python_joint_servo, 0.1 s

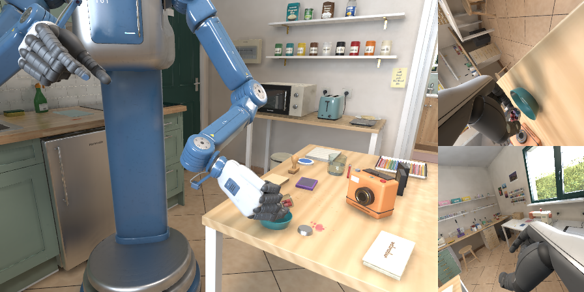R joints 24 32 -44 133 7 -64 94, 645 23 1214, 31 73 -61, 95 -27 16, 36, tips 22 26 176, 21 106 178, 9 62 106, -15 58 94, -31 56 85. L joints 15 33 -45 90 -26 -94 8, 609 480 860, -21 93 -31, -93 -9 36, 15, tips 21 -41 176, 21 -91 178, 9 -64 89, -14 -60 80, -31 -59 72. Torso joints 601. Camera 1284 185 1239, -95 16 -28, 16 99 1
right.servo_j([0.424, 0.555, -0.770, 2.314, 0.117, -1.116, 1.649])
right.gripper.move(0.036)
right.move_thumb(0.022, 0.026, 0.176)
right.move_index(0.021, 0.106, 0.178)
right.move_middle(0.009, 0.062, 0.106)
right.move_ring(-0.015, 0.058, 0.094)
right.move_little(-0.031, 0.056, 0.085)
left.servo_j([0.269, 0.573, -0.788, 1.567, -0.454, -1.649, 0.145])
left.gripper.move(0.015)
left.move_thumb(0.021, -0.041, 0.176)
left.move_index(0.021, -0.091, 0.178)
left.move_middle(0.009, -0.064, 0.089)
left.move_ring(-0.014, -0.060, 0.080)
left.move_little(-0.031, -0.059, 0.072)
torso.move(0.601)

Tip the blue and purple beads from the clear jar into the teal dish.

right.move_thumb(0.022, 0.026, 0.177)
right.move_little(-0.030, 0.056, 0.084)
left.servo_j([0.250, 0.597, -0.734, 1.615, -0.368, -1.615, 0.141])
left.gripper.move(0.000)
left.move_thumb(0.023, -0.060, 0.171)
left.move_index(0.024, -0.072, 0.172)
left.move_middle(0.009, -0.063, 0.089)
left.move_ring(-0.014, -0.061, 0.079)
